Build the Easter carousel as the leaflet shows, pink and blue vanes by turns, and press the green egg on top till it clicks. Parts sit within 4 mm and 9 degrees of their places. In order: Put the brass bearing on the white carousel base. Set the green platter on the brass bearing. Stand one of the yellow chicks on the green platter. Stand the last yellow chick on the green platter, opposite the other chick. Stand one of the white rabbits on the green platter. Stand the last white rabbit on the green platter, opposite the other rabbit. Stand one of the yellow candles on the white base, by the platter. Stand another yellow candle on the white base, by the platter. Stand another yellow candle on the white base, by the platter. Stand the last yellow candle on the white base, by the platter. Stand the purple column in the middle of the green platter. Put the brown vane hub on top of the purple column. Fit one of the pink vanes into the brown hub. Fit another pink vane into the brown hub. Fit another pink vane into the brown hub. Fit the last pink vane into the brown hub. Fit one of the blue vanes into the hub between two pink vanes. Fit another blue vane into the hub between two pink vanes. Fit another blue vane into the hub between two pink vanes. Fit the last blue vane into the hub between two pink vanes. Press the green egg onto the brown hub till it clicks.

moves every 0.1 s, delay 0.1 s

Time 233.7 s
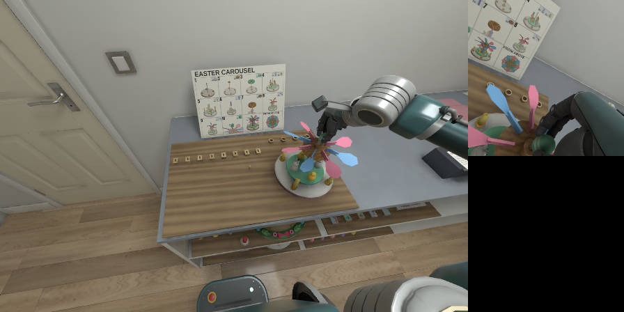C552 R570598346500600500515500599017t515531624i524561625m505566625r490543556l478542550e622554260

hold
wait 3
R498502498
R498504498
R499506499
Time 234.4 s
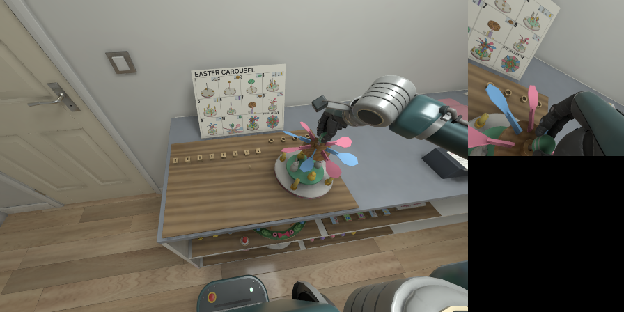C552 R570598346500600500515500599017t515531624i524561625m505566625r490543556l478542550e622554260

R500506499
R499499499
hold
hold
